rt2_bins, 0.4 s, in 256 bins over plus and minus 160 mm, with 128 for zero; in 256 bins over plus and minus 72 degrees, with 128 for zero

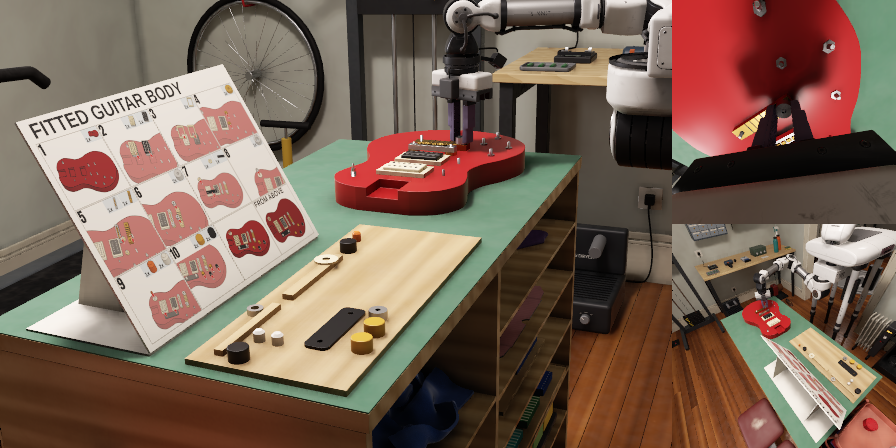R 612 -227 950, 0 0 -100, -93 37 0, 20. Base. Camera 70 1304 1335, 45 -83 -32, -89 -46 -5

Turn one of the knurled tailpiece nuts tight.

0 129 128 128 128 128 87 173 128 128 128
